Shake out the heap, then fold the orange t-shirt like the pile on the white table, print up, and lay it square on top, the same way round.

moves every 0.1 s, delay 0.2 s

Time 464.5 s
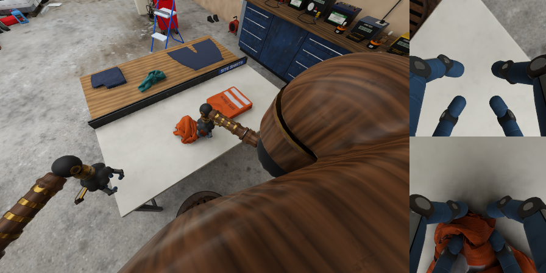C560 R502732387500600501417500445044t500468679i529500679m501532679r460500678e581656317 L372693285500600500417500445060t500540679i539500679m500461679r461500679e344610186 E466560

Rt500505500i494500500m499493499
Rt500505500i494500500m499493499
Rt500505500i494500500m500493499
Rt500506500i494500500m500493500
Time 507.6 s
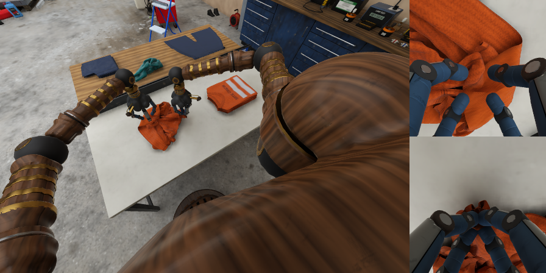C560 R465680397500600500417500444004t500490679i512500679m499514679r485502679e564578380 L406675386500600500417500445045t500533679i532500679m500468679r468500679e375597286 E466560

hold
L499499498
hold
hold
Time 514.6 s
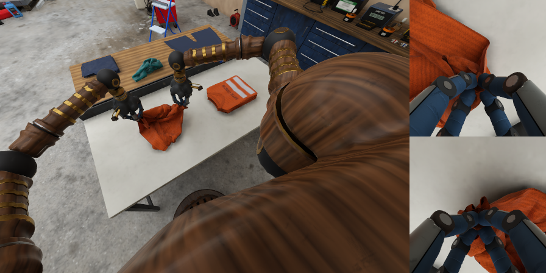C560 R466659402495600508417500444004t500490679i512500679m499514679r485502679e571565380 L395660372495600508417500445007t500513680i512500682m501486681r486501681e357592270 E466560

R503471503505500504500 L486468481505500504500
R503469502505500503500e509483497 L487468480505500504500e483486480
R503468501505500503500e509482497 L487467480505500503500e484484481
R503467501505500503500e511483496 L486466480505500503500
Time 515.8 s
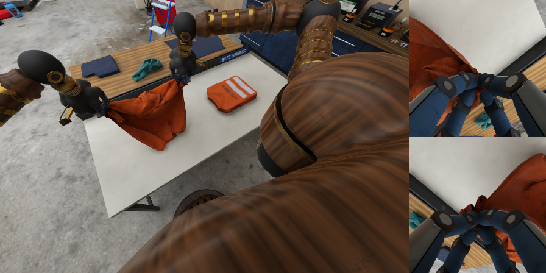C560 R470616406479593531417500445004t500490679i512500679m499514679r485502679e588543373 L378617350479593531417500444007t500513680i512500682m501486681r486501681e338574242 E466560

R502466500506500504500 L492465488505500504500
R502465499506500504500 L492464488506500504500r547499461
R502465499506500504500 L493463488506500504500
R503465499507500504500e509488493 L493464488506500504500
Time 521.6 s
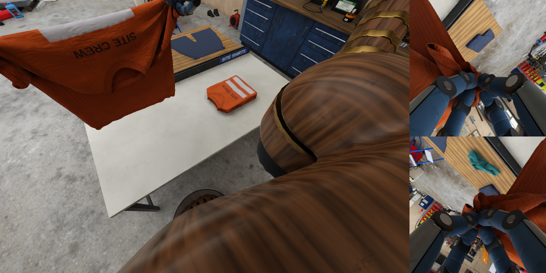C560 R479543397459568561417500445004t500490679i512500679m499514679r485502679e610517352 L370543325459568561417500444007t500513680i512500682m501487681r486501681e333535211 E466560

R509524484492500495500 L511524485492500494500e499501496
R509525485492500494500 L510525485492500495500
R508525486493500494500 L509526486492500495500
R507525486493500495500 L509526487493500495500
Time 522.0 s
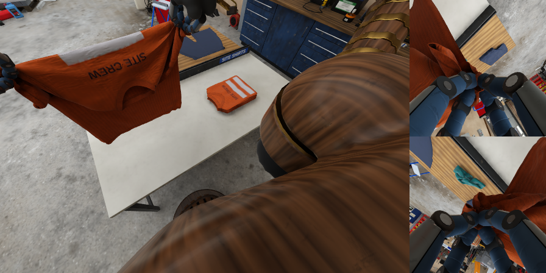C560 R483555390465577553417500444004t500490679i512500679m499514679r485502679e611519352 L375555319465577553417500444007t500513680i512500682m501487681r486501681e334533208 E466560

R508526487492501495500e497503504 L508526487493500495500
R508526488492501495500m501459466e497502504 L508526488492500495500
R507526489493500495500e496505506 L507526489492500495500
R507527489493500495500e496507507 L507527490493500495500
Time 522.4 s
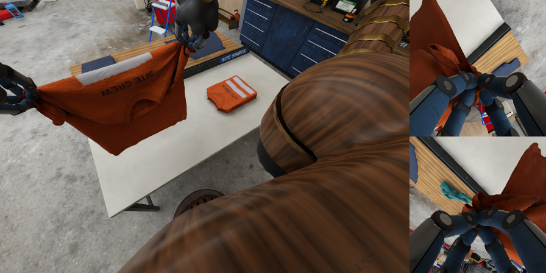C560 R487567385471585544416500445004t500490679i512500679m499514679r485502679e610520353 L379567313470585544417500444007t500513680i512500682m501486681r486501681e333538209 E466560

R507529490493500495500e496508507 L506528490494500495500
R506529490494500496500e496509507 L506530489494500496500
R506530490494500496500e496510508 L506530489494500496500
R506530491494500496500e495510508 L505530491494500496500
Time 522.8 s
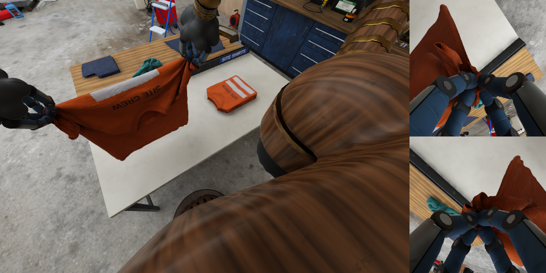C560 R489580380477591535417500445004t500490679i512500679m499513679r485502679e610524355 L382580309477591535417500444007t500513680i512500681m501486681r486501681e331544209 E466560

R505530492494500496500e493510509 L504531493493500496500
R503530494494500495500e491510511 L504530494493500495500
R502529497494500496500e490512511 L502529496494500496500
R500528500496500497500e492514511 L499528499497500498500
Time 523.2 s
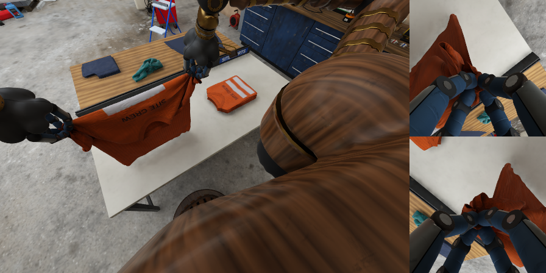C560 R492594377483595526417500445004t500490679i512500679m499513679r485502679e608529359 L384594305482595525417499445007t500513680i512500681m501486681r486500681e331552210 E466560

R498527502499500499500e493515510 L498527502
R496527504e494514509 L496527505
R495526508 L494527508
R492526512 L492526511e501514505
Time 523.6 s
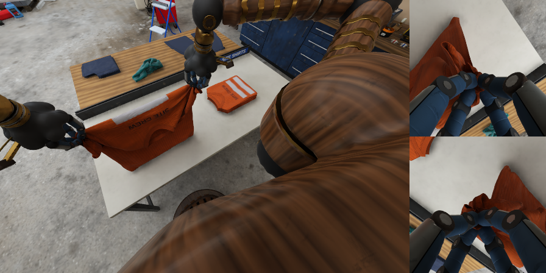C560 R491607377486597521417500444004t500490679i512500679m499513679r485502679e605535362 L384607306485597521417500445007t500513680i512500681m501486681r486500681e331559210 E466560

R490527514 L490526514
R488526517 L488526517
R487525519 L487526518
R486525520 L487526520
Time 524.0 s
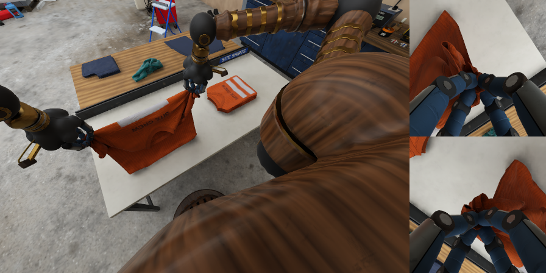C560 R487619384486597521417500444004t500490679i512500679m499513679r485502679e600542367 L379619312485597521417500445007t500512680i512500681m501486681r486500681e331566213 E466560

R486525521e482516512 L485525521
R485524522e480516512 L484524522
R484524523e479517512 L484524523
R484524524e480517511 L484524524e505521516
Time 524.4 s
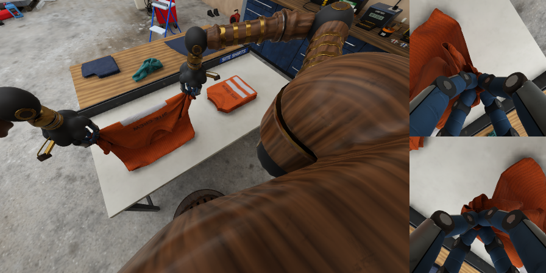C560 R481631393486597521417500445004t500490679i512500679m499513679r485502679e593550372 L373631321486597521417500445007t500512680i512500681m501486681r486500681e332573217 E466560

R484524523e479518510 L484524523e505524514
R484523523e479518509 L484524523e505518515
R485522523e479517509 L484523522e505512515
R486522522e479517508 L485523521e505511515
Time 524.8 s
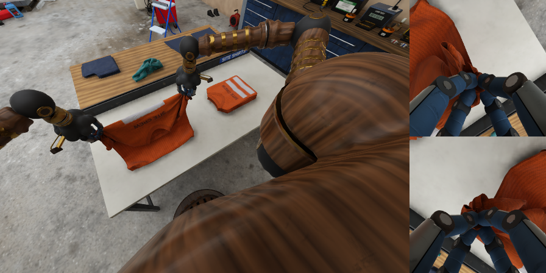C560 R474642404486597521417500444004t500490679i512500679m499513679r485502679e585557376 L366642332486597521417500445007t500512680i512500681m501486681r486500681e334580223 E466560

R486522520e479517507 L486522521
R487523519502500501500 L486522520
R487522519503500502500 L487521519503500501500
R487521519 L487521519503500502500
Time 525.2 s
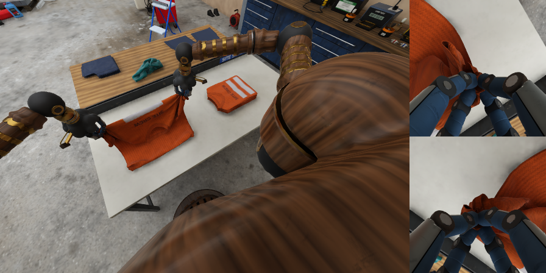C560 R467653414486597521417500444004t500490679i512500679m499513679r485502679e577564379 L359653342486597521417500445007t500512680i512500681m501486681r486500681e336585229 E466560

R487521518503500502500 L487521518503500502500
R488522519503501502500e482516503 L487522519503499502500
R487522519503501502500 L487522519503500502500
R487520520503500502500 L487521520503500502500
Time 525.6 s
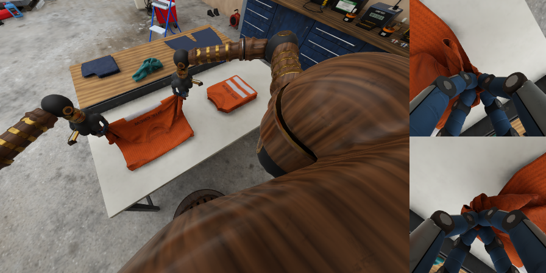C560 R461663423484596524417500444004t500490679i512500679m499513679r485502679e570571380 L353664350484596524417500445007t500512680i512500681m501486681r486500681e339591233 E466560

R487521519503500502500 L486520520503500502500e508510515
R487520519503500502500 L487520520503500502500e508508516
R486520519503500502500 L486520519504500502500e508508516
R486520520503500502500 L486520519e510511517
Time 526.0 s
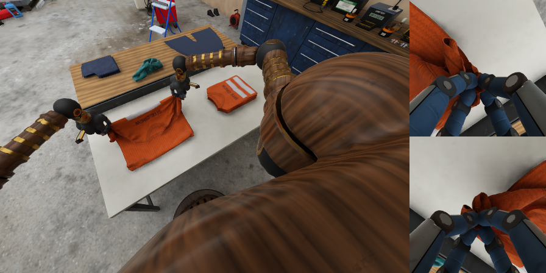C560 R456672431482595527417500445004t500490679i512500679m499513679r485502679e565577381 L348673359482595526417499445007t500512680i512500681m501486681r486500681e341594238 E466560

R486519520503500502500 L486519520503499501500e511511518
R487519520503501502500 L487519521503499502500
R487519520503501502500 L486519520503500502500
R486519520503500502500 L486518520503500502500
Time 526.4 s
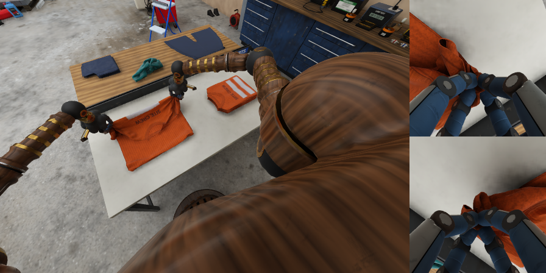C560 R449683441480593530417500444004t500490679i512500679m499513679r485502679e554585380 L341684369480593530417500444007t500512680i512500681m501486681r487500681e346599246 E466560

R486518520503500502500e472514497 L486518521504500502500
R486518520503500502500e469513497 L486518521504500502500
R486516519503500502500 L487517519
R492510511 L492509512502500501500
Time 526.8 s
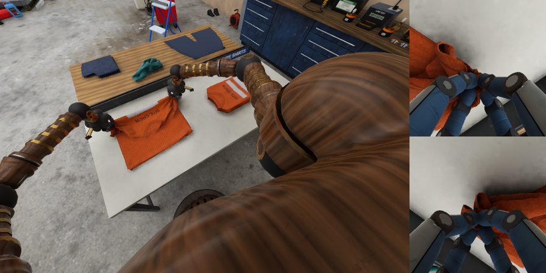C560 R443692451478592533417500444004t500490679i512500679m499513679r485502679e544591379 L335693378478592533417500445007t500513680i512500681m501486681r487500681e352603254 E466560

R498501503
hold
R501497498501501500500 L501497498501499501500
hold
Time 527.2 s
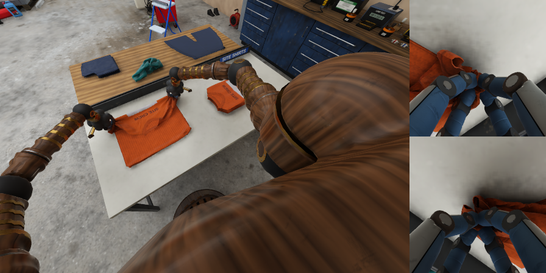C560 R440696455477591534417500444004t500490679i512500679m499513679r485502679e540594378 L332697382477591535417500445007t500513680i512500682m501486681r487500681e354604256 E466560

R499499500501500500500
R500499500
hold
hold
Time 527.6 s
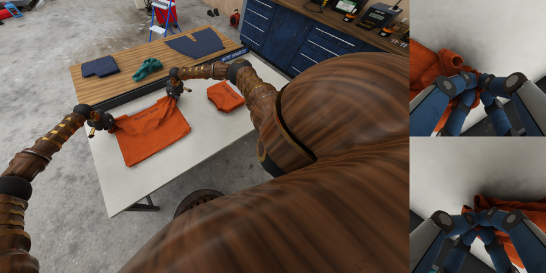C560 R440696455477591535417500445004t500490679i512500679m499513679r485502679e540594379 L332697383476591535417500444007t500513680i512500682m501486681r487500681e354604257 E466560

hold
R500498499 L500498500
hold
hold
hold
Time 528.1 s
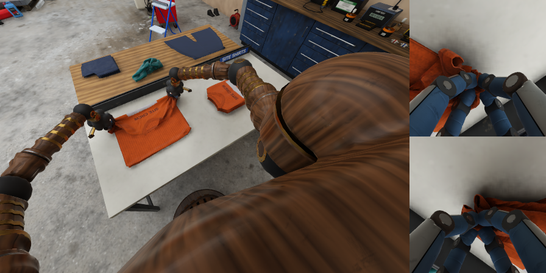C560 R440696455477591536417500445004t500490679i512500679m499513679r485502679e540594379 L332696383476591535417500444007t500513680i512500682m501486681r487500681e354604257 E466560

R500498499 E509498
E532494
E563488
E588483
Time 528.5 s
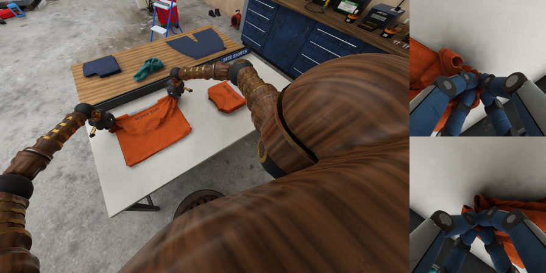C560 R449696457478591536414500448004t500490679i512500679m499513679r485502679e546594377 L338696390478591536415500448007t500513680i512500682m501486681r487500681e355604263 E468560

E596482
E582485
E552490
hold
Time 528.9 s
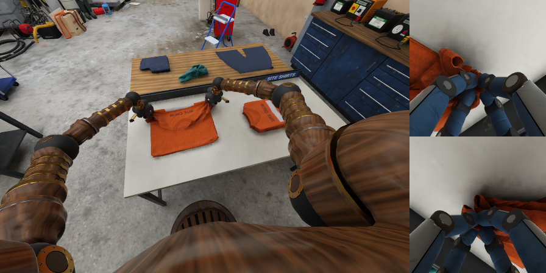C556 R536698458493591542401500483004t500490679i512500679m499513679r485502679e597595348 L408698436492591542402500483007t500513680i512500682m501486681r487500681e378606312 E490556

R500499499
hold
hold
hold
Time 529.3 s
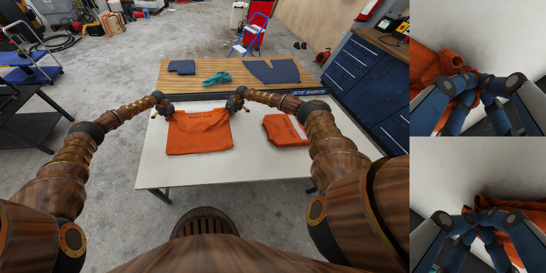C555 R557698454497591542400500492004t500490679i512500679m499513679r485502679e607596338 L427698443496591542400500491007t500513680i512500682m501486681r487500681e385606322 E495555

hold
R500499505502500500500 L499499505502500500500
R499498511504500500500 L499499511503500500500
R498498513504500501500 L499499513504500500500
R498499513504500501500 L499498514505500501500
R499499513505500500500 L498498513505500501500
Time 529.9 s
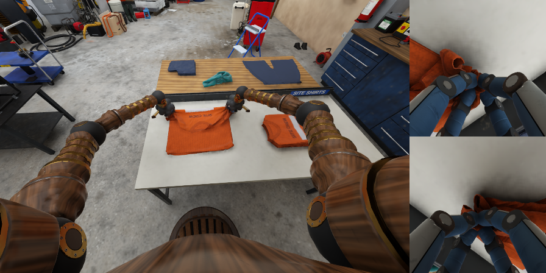C555 R556698458497589545400500492004t500490679i512500679m499513679r485502679e605597339 L427698447496589545400500492007t500513680i512500682m501486681r487500681e388606323 E495555

R499498513505500500500 L499498513505500500500e513499507
R499497513505500500500 L498499512505500500500
R498497513505501500500 L499498513505500501500
R498498513505501500500 L498499513504500501500
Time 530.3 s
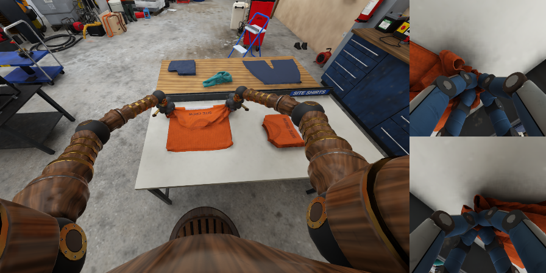C555 R556698464496586551400500492003t500490679i512500679m499513679r485502679e601598340 L426698453496586551400500492007t500513680i512500682m501486681r487500681e391606325 E495555

R499499513505500500500 L498498513504500500500
R498499513504500501500 L499498513505500500500
R498498511504500501500 L499498512505500501500
R499498506503500500500 L499499506
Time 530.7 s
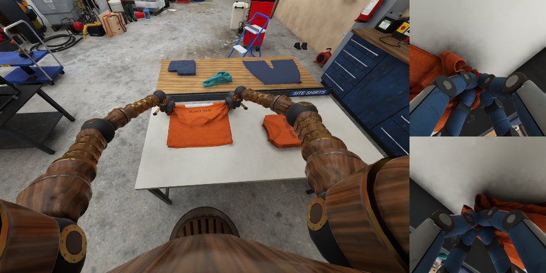C555 R556698470496583556400501492003t500490679i512500679m499513679r485502679e597600341 L426698459495584555400500492007t500513680i512500682m501486681r487500681e394607326 E495555

R500498501 L500498501
hold
hold
hold
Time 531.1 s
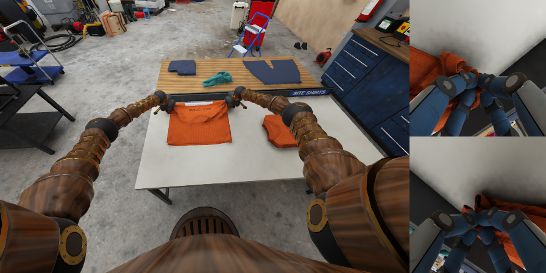C555 R555698474495581558400500492003t500490679i512500679m499513679r485502679e595601341 L426698463495581558400499492007t500513680i512500682m501486681r487500681e397607327 E495555

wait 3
Rt500524482i466500472m501466473r535498473 Lt500474481i461500467m499540468r539500469
Rt500503493i490500489m501489489r512498489 Lt500495492i487500486m499515486r514500487
Rt500480501i514500499m501513499r489498499 Lt500516499i515500497m499488497r488499497
Rt500480500i520500500m501519501r482498501 Lt500519500i520499498m499481499r481499499
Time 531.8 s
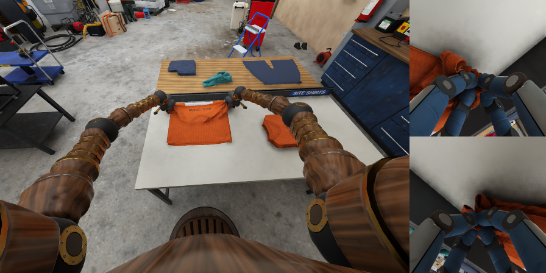C555 R555698474495581558400500492005t500489678i513500678m499514678r485502678e595601342 L426698463495581558400499492008t500514679i513501680m501486680r486501680e397607327 E495555

Rt500478502i523501503m500522503r480498503 Lt500520502i522499501m498479501r479499501
Rt500492500i512500502m500512502r489499502 Lt500508501i512500502m499486502r487500502
Ri504500501m500503501r497500501 Lt500501500i503500501m500496501r496500501
Rt500502500i499500500 L500499498t500498500r501500500
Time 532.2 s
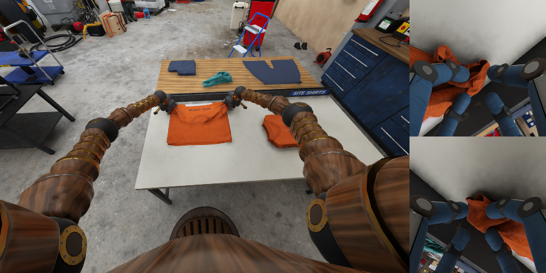C555 R555698474495581559400500492048t500466679i533500678m500533678r467500679e595601342 L425698463495581558400499492048t500534679i533500678m500467678r467500678e397607327 E495555

Lm500502500r502500500
R499498498
R500493496499500500500e495496504 L499494496499500499500
R500486494498500500500e500491504 L499486493498500499500
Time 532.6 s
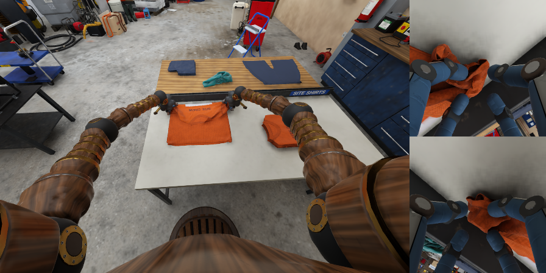C555 R555698474495581559400500492045t500468679i532500678m500533679r467500679e595601342 L425698463495581558400499492045t500532679i532500679m500467679r467500679e397607327 E495555

R502476490497500500500e508486502 L498476489497500500500
R502468484496500499500 L499468485497500500500
R504462481497500499500 L497463481497500500500e480482498
R503463478496500500500 L498463478496500499500
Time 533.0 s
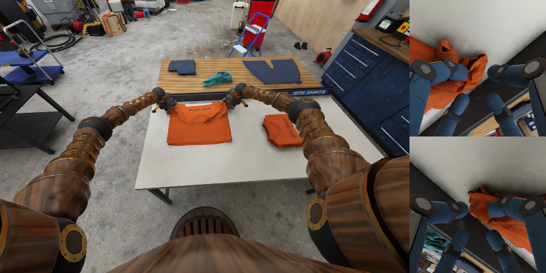C555 R556688470496583555400501492045t500468679i532500678m500533679r467500679e602593341 L425689459495583555400500492045t500532679i532500679m500468679r468500679e389603325 E495555

R504469477496500500500 L499468477496500499500
R503477476496500500500 L500477476496500499500
R501487474494500500500e511489496 L501487475494500499500
R500495471492500500500e507491498 L502495472492500499500
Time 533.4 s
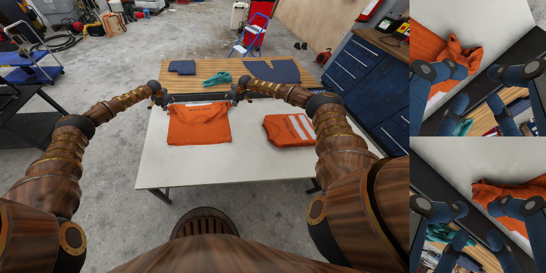C555 R557675461497586551400501492045t500468679i532500678m500533679r467500679e613585338 L424676450495586551400500491045t500532679i532500679m500468679r468500679e378597322 E495555

R498499465491499499500e507493497 L504499468491500499500
R495500459490499499500e508494496 L505500463490500499500
R493499453490500500500e509496495 L507499458490501499500e491496495
R492500449490500500500e510497494 L507500455490501499500e490497493
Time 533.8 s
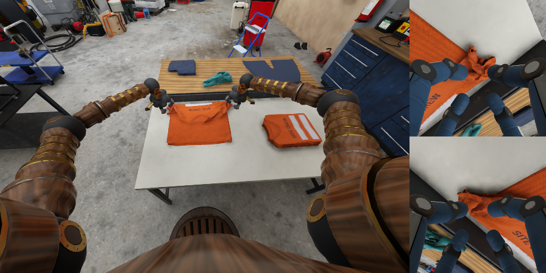C555 R556674445497591541400501492045t500468679i532500678m500533679r467500679e619581335 L426675435497591541400500491045t500532679i532500679m500468679r468500679e373595318 E495555

R490500447490500499500e509496494 L507500453490500500500e490498492
R489501446490500499500e507497495 L508502452490500499500e491502492
R489502447490500499500e506498496 L508502453490500499500e492503492
R489502448490500499500e505499497 L509502455490500499500e494503493
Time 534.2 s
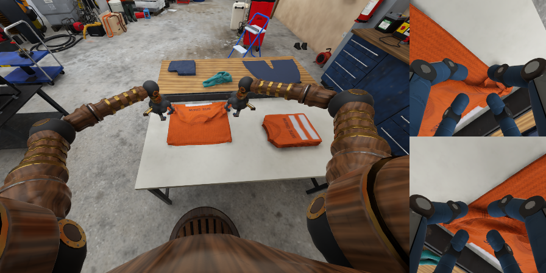C555 R552675423498596528400500492045t500468679i532500678m500533679r467500679e625578332 L429675416497596528400500492045t500532679i532500679m500468679r468500679e366594314 E495555

R490502452490500499500e503500498 L508502458490500499500e496502495
R492502456490500500500e501501499 L507502461490500499500e498502497
R493502462490500500500 L506502466490500499500e500502499
R494503469490500499500 L506503471490500499500
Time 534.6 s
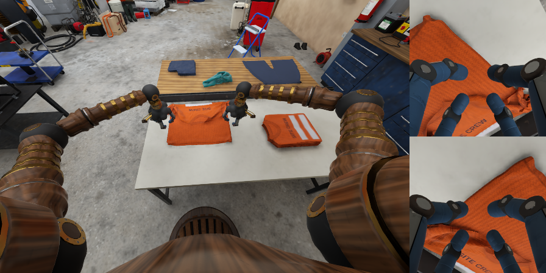C555 R548676402499599516400500492045t500468679i532500678m500533679r467500679e629577329 L432676397499599515400500491045t500532679i532500679m500468679r468500679e362595310 E495555

R495504476492500499500 L505505476492500499500
R496506480495500500500 L503507481495500500500
R498509481497500500500 L503509483497500500500
R499512483498500500500 L503512483498500500500
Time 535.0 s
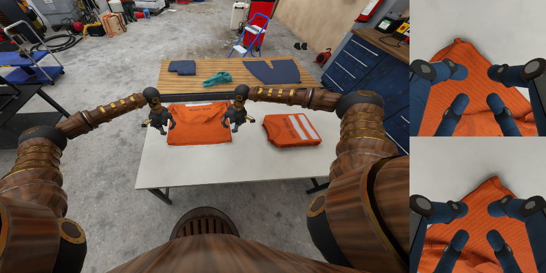C555 R546678390500600505400500492045t500468679i532500678m500533679r467500679e629578329 L434678386499600505400500492045t500532679i532500679m500468679r468500679e362597308 E495555

R499515485498500500500 L503515485498500500500
R498518487498500500500e496510501 L502517488498500500500
R499519490498500500500 L502519490498500500500
R499519493498500500500 L501520492498500499500e504508500
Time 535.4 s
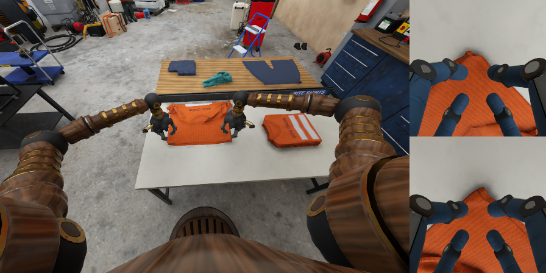C555 R545685384500600502400500492045t500468679i532500678m500533679r467500679e629582328 L435685380499600502400499491045t500532679i532500679m500468679r468500679e362601306 E495555

R500514496 L501513495
R500505498 L500504498
hold
hold
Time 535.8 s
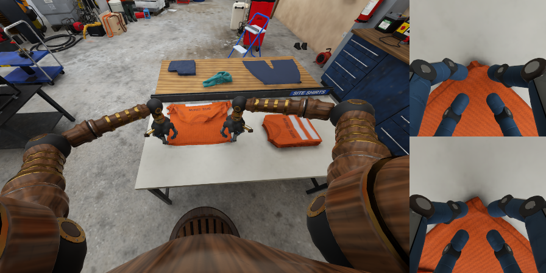C555 R545691382500600500400500492045t500468679i532500678m500533679r467500679e628586328 L436691378500600500400500491045t500532679i532500679m500468679r468500679e362603305 E495555

R499509501 L500509500
R498519502 L501520501
R497522502 L502523501
R497519502 L501519500
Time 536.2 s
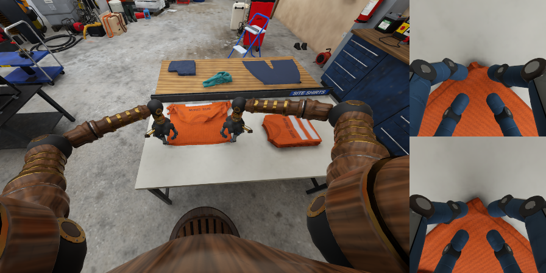C555 R545695383500600500400500492045t500468679i532500678m500533679r467500679e627589328 L436695379500600500400500491045t500532679i532500679m500468679r468500679e363606306 E495555

R498516500e491508504 L501515500
R499513500 L501512499
R499508500 L501508499
R499505499 L500505500
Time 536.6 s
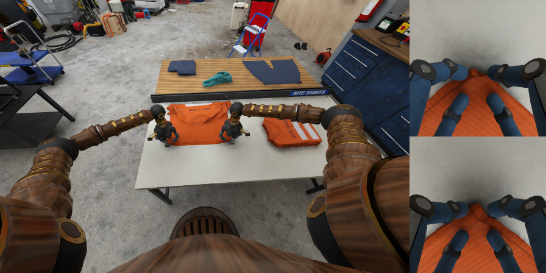C555 R544703384500600500400500492045t500468679i532500678m500533679r467500679e624592329 L437703379500600500400500491045t500532679i532500679m500468679r468500679e366610305 E495555

L500502500
hold
Rt500502500i498500500m500497500r503500500 Lt500498500i497500500m500502500r502500500
Rt500504500i496500500m500495500r505500500 Lt500496500i495500500m500504500r505500500
Rt500504500m500495500r506500500 Lt500496500i495500500
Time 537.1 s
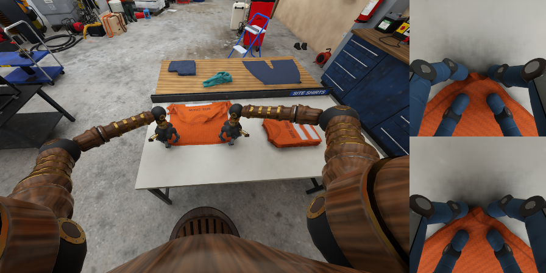C555 R544704384500600500400500492045t500468679i532500678m500532679r467500679e624593329 L437704379500600500400500491045t500532679i532500679m500468679r468500679e366610305 E495555

Rt500504500i496500500m500495500r506500499 Lt500495500i495500500m500504500r505500500
Rt500504500i496500500m500495500r506500499 Lt500496500i495500500m500504500r505500500
Rt500504500i496500500m500495500r505500500 Lt500495500i495500500m500504500r505500500
Rt500504500i496500500m500495500r505500500 Lt500495500i494500500m500504500r505500500
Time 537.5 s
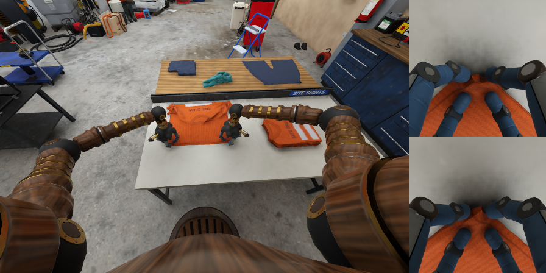C555 R544704384500600500400500492033t500473679i528500679m500526679r474500679e624593329 L437704379500600500400500491034t500527679i527500679m500473678r473500679e366610305 E495555

Rt500504500i496500500m500495500r505500500 Lt500495500i494500499m500504500r506500499
Rt500505500i496500500m500495500r506500500 Lt500495500i494500499m500504500r506500499
Rt500505500i495500500m500495500r506500500 Lt500495500i495500500m500505500r506500500
Rt500505500i495500500m500494499r506500499 Lt500495500i495500500m500505500r505500500
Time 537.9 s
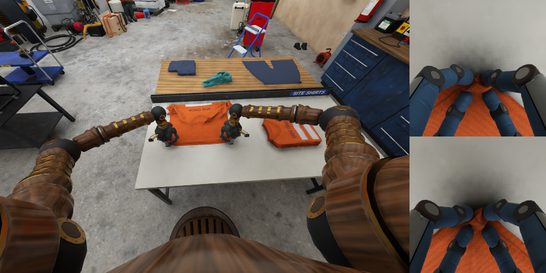C555 R544704384500600500400500492023t500478679i523500679m500521679r479500679e624593329 L437704379500600500400500491024t500521679i520500679m500477679r479500679e366610305 E495555

Rt500505500i495500500m500494499r507500499 Lt500495500i495500500m500505500r505500500
Rt500505500i495500500m500494499r506500499 Lt500495500i494500500m500506500r506500500
Rt500505500i495500500m500495500r506500500 Lt500494500i494500500m500506500r506500500
Rt500506500i494500500m500494500r506500500 Lt500493499i493501499m500507499r507500499
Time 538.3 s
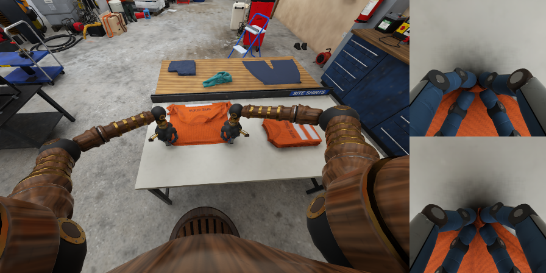C555 R544704384500600500400500492012t500484679i518500679m500516679r485500679e624593329 L437704379500600500400500491015t500515680i515500679m500481679r484500680e366610305 E495555

Rt500507499i493500499m500493499r508500499 Lt500492499i492501499m500503499r509501499
Rt500503498i492500498m500498498r505500498 Lt500495498m500504498r506501498
Rr504500497 L499502499t500483490i477501486m500522488r523501486
Rt500517491i479500488m500479488r522500487 Lt500471481i461501472m500538475r539502472
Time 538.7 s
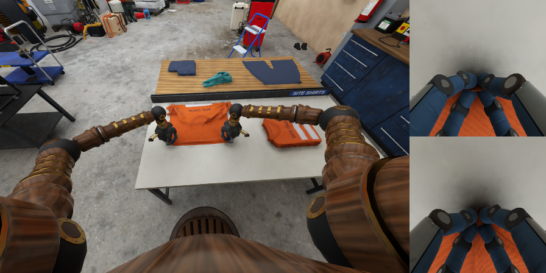C555 R544704384500600500400500492009t500486681i516500681m500514681r487500682e624593329 L437704380500600500400500491011t500513682i513499682m500483681r486499682e366610305 E495555

Rt500527484i465500475m500463476r538499474 Lt500464474i453501459m501546463r548502459
Rt500535476i455499462m500453463r548499461 Lm503543465r547504461
R500501499m500454462r547499460 Li455501461
hold
